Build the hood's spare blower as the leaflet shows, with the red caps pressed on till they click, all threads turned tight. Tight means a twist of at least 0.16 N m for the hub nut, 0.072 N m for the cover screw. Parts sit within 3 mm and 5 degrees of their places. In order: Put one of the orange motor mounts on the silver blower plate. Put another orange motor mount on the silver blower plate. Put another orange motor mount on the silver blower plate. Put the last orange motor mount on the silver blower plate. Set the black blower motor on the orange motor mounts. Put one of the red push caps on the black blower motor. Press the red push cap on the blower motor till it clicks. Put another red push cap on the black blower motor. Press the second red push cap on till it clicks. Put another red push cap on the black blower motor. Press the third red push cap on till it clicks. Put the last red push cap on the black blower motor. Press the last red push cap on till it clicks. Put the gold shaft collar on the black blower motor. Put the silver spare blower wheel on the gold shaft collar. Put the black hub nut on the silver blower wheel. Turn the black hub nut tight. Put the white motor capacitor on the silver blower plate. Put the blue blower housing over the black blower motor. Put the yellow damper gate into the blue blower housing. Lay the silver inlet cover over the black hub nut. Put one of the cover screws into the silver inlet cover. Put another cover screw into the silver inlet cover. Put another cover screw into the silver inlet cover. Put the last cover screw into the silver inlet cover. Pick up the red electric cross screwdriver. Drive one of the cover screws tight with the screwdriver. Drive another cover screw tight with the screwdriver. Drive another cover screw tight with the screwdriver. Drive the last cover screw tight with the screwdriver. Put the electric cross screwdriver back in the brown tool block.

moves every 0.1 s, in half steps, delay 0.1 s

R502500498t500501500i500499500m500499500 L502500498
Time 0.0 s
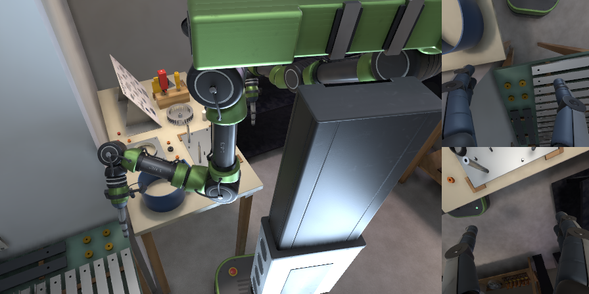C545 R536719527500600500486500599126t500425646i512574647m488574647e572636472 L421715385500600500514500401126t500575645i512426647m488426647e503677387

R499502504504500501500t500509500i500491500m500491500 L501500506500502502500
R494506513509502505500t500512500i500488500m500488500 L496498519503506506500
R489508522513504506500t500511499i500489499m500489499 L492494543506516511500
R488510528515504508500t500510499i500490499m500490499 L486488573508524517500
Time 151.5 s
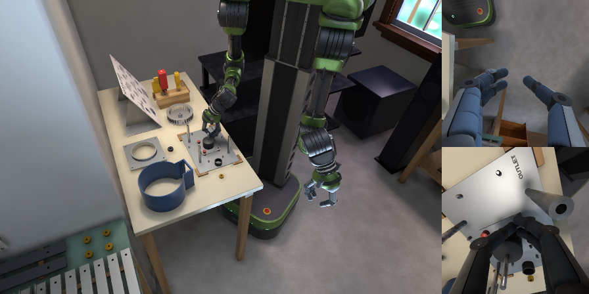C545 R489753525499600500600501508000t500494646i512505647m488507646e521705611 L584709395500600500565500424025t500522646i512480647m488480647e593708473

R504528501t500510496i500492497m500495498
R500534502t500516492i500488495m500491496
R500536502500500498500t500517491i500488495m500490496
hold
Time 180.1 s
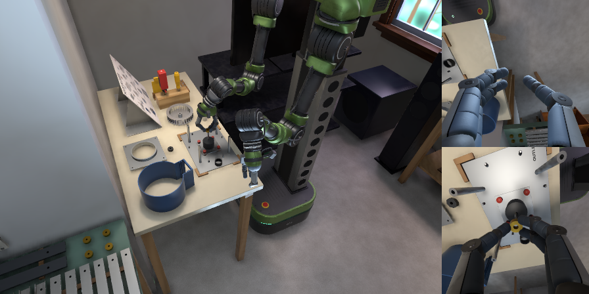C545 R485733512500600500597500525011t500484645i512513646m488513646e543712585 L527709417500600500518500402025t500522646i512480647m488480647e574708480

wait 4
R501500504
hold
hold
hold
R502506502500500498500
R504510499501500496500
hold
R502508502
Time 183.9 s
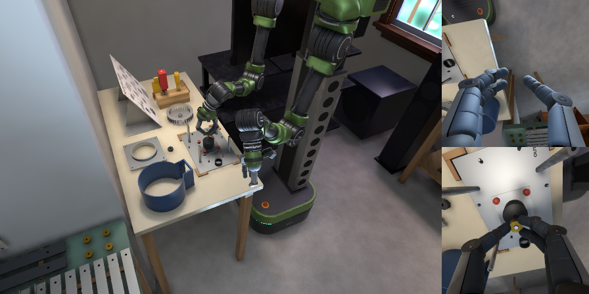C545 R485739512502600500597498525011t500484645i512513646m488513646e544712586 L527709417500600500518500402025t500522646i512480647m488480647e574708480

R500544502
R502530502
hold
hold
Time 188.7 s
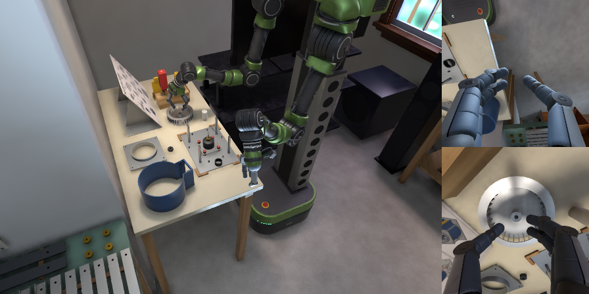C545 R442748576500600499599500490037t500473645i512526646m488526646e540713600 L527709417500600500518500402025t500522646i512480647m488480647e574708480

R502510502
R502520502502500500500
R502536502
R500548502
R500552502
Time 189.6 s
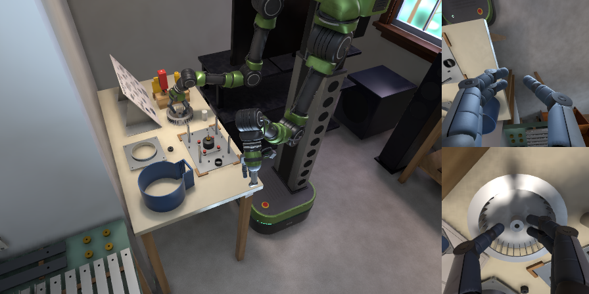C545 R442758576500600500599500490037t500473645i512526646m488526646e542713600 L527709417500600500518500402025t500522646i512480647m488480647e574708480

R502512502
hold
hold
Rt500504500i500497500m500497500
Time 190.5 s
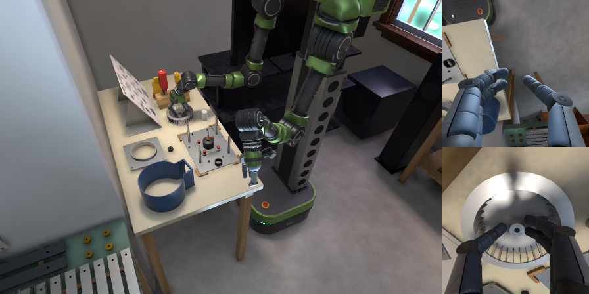C545 R442761576500600500599500490028t500477645i512522646m488522646e542713600 L527709417500600500518500402025t500522646i512480647m488480647e574708480

Rt500504500i500496500m500496500
Rt500504500i500496500m500496500
Rt500504500i500496500m500496500
Rt500504500i500496500m500501500
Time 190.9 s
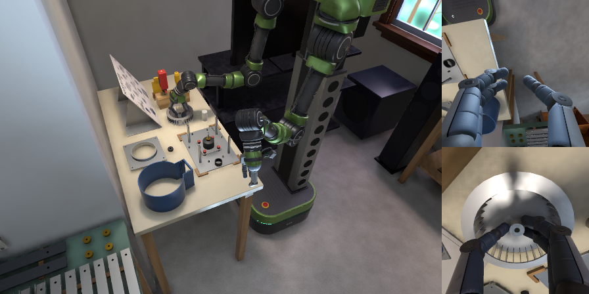C545 R442761576500600500599500490018t500482645i512517646m488518646e542713600 L527709417500600500518500402025t500522646i512480647m488480647e574708480

Rt500499500i500496500m500501500
Rt500505498i500497499m500495499
Rt500515494i500491496m500488496
Rt500519491i500487494m500485494
Rt500517492i500488495m500486495
Ri500488495m500486495
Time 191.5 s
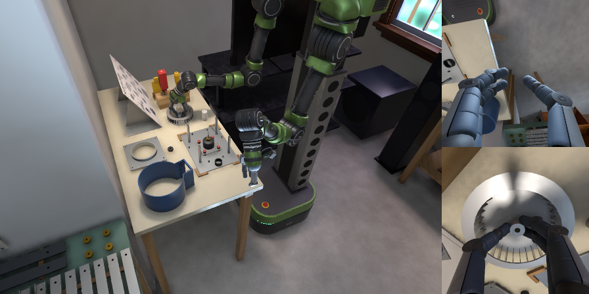C545 R442761576500600500599500490013t500486645i512514646m488516646e542713600 L527709417500600500518500402025t500522646i512480647m488480647e574708480

Rt500517493i500487495m500485495
Rt500517492
Ri500486495m500484494
Rt500518492
Rt500518491i500486494
Rt500519491i500485494m500483493
R502490502
R502476500t500520490i500484493m500482493
R504458497
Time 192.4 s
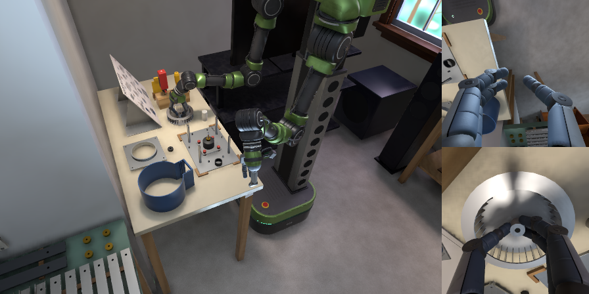C545 R442760576500600500599500490012t500486644i512514646m488516646e542713600 L527709417500600500518500402025t500522646i512480647m488480647e574708480

R509442489t500521490m500481492
R524428469500498500500
R539420444500496500500t500522489i500482492m500479491
R554416424500494500500
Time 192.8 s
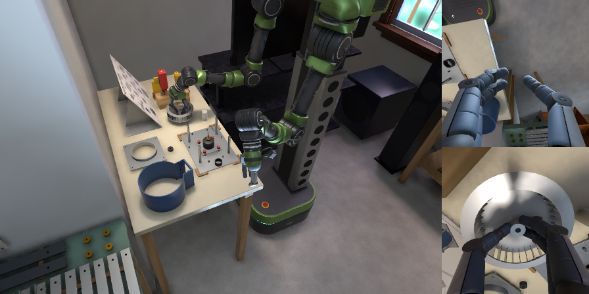C545 R443753575500600500599500490012t500486644i512514646m488516646e542713600 L527709417500600500518500402025t500522646i512480647m488480647e574708480

R561416413500492500500
R564416407500492498500
R566416406500492498500
R566420404500492498500
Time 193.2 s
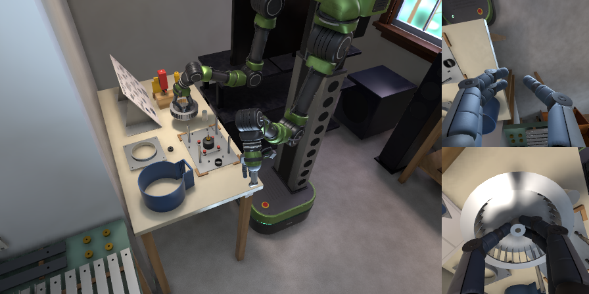C545 R452739562499600501600501494011t500487644i512514646m488516646e543713598 L527709417500600500518500402025t500522646i512480647m488480647e574708480

R569426402500492500500
R573440397500490500500
R576456391498490500500
R578476387498490498500
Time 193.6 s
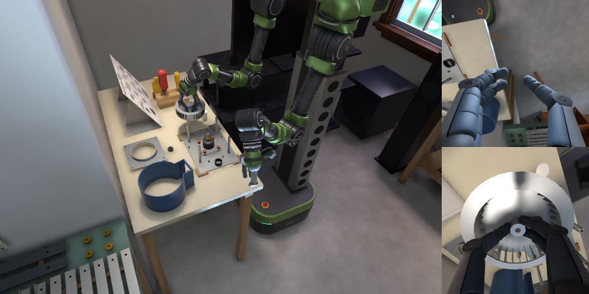C545 R462727546499600501600501498011t500487644i512514646m488516646e541713593 L527709417500600500518500402025t500522646i512480647m488480647e574708480

R579490384498490498500
R579498384500490498500
R580504388500490498500
R569516402
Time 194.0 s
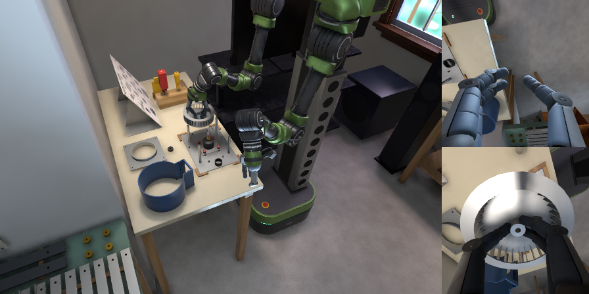C545 R475724528500600501600500504011t500487644i512514646m488516646e541712587 L527709417500600500518500402025t500522646i512480647m488480647e574708480

R558528420498494500500
R537536449498496500500
R521536473
R509528491
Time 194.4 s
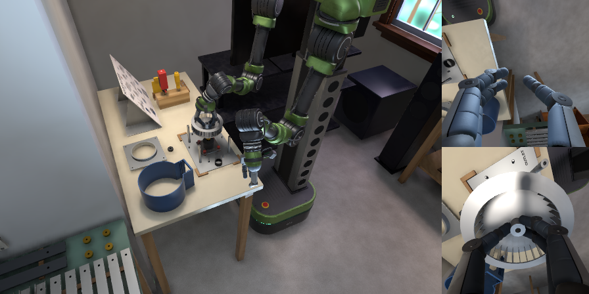C545 R484728514500600501600500507011t500487644i512514646m488516646e542711582 L527709417500600500518500402025t500522646i512480647m488480647e574708480

hold
hold
hold
hold
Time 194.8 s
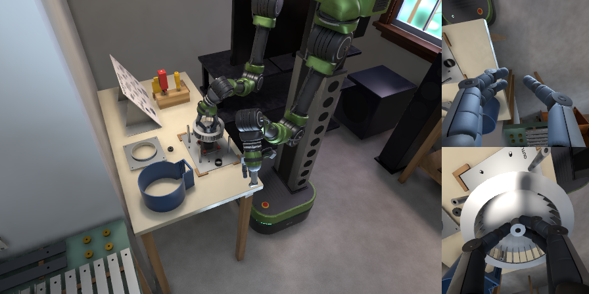C545 R485731512500600500600500508011t500487644i512514646m488516646e542711582 L527709417500600500518500402025t500522646i512480647m488480647e574708480

R500502502499500496500
R498506502499500494500
R496508503499500492500
R496510503499500492500
hold
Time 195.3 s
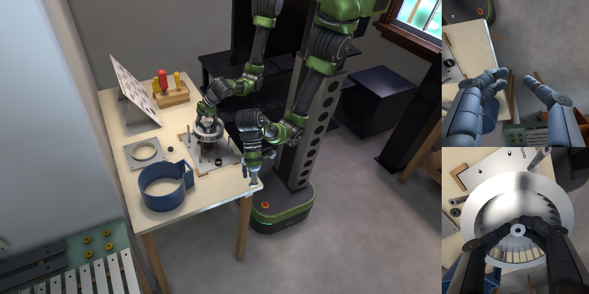C545 R485732512502600500600498508011t500487644i512514646m488516646e542711582 L527709417500600500518500402025t500522646i512480647m488480647e574708480

R498504502499500496500
hold
hold
hold
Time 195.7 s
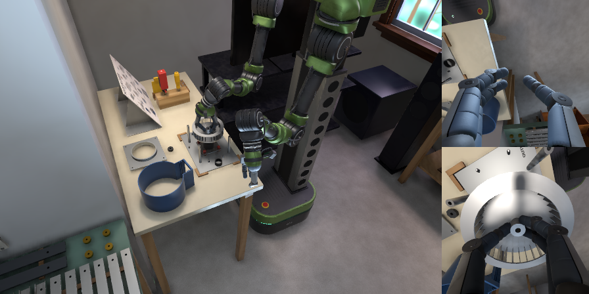C545 R485732512505600500600495508011t500487644i512514646m488516646e541711582 L527709417500600500518500402025t500522646i512480647m488480647e574708480

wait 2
R503502504
Rt500521490i500481491m500479490
hold
R503502504
R501506504
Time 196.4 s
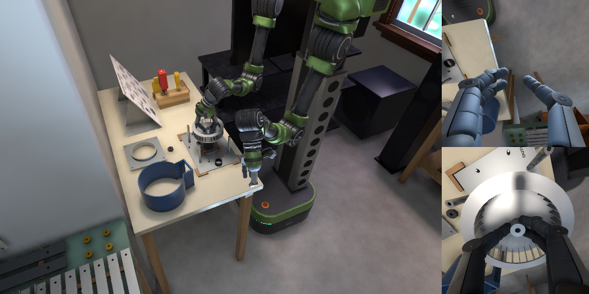C545 R485733512505600500600495508011t500486644i512514646m488516646e541711582 L527709417500600500518500402025t500522646i512480647m488480647e574708480

R501508504
R500512502
R502512502
hold
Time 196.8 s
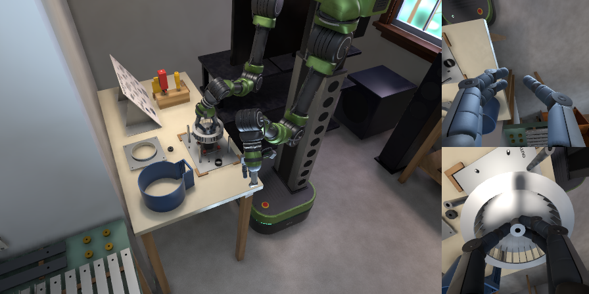C545 R485734513505600500600495508011t500486644i512514646m488516646e541711582 L527709417500600500518500402025t500522646i512480647m488480647e574708480

hold
hold
R500500502
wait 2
R500508502
R500518502
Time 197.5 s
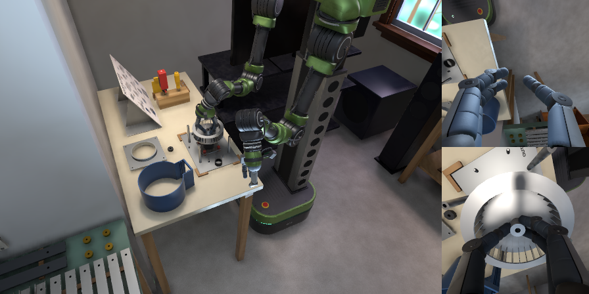C545 R485735512505600500600495508011t500486644i512514646m488516646e542711583 L527709417500600500518500402025t500522646i512480647m488480647e574708480

R500532502
R502538502
R503542504
R502536502
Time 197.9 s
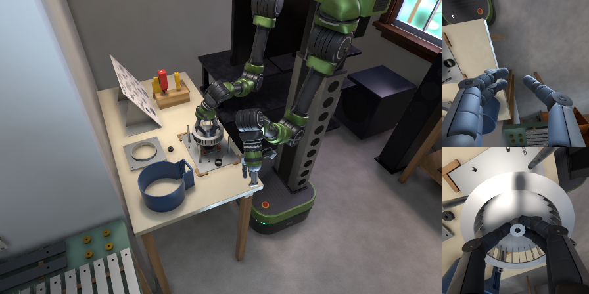C545 R485738512505600500600495508011t500486644i512513645m488516646e542711584 L527709417500600500518500402025t500522646i512480647m488480647e574708480

hold
R500512502
hold
hold
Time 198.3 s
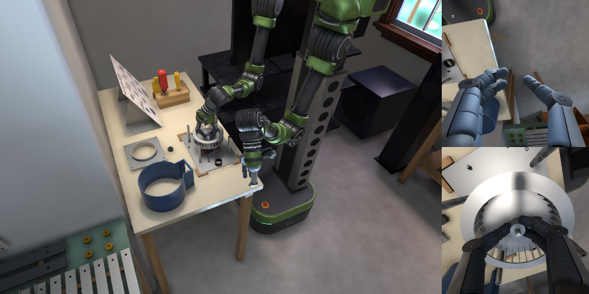C545 R485743512505600500600495508011t500486644i512513645m488516646e543711585 L527709417500600500518500402025t500522646i512480647m488480647e574708480

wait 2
Rt500511496i500490496m500489496
Rt500499500i500499500m500499500
Rt500499500i500501500m500501500
Rt500498500i500502500m500502500
Rt500497500i500503500m500503500
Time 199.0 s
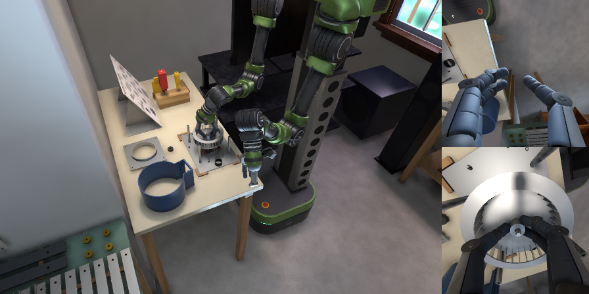C545 R485743512505600500600495508015t500484645i512515646m488518646e543711585 L527709417500600500518500402025t500522646i512480647m488480647e574708480

Rt500493500i500506500m500506500
Rt500493501i500508501m500506500
Rm500503500
Ri500503500
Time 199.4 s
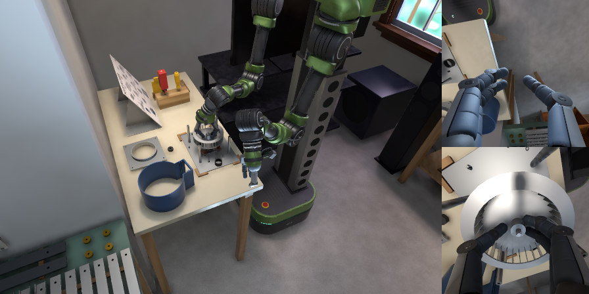C545 R485743512505600500600495508028t500477645i512522646m488523646e543711585 L527709417500600500518500402025t500522646i512480647m488480647e574708480

hold
Rt500499500
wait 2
R502490502t500493500i500506500m500506500
R502476502
R502460502
R498450502
